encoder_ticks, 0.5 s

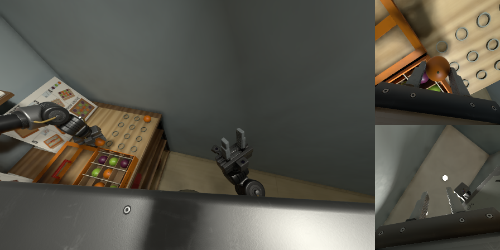R joints -21 -1 -8 129 -34 53 -6, 286 -109 482, 18 30 94, -56 82 -15, 40. L joints 73 72 -105 99 -56 -17 -30, 417 533 128, 11 8 -99, 57 -82 0, 52. Torso joints 897. Base. Camera 121 4 780, 56 3 -83, 5 -100 0
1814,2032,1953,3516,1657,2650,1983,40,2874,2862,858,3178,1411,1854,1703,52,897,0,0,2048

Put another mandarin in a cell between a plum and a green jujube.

1813,2031,1953,3516,1658,2650,1983,40,2789,3047,841,3356,1465,1843,1661,42,897,0,0,2048
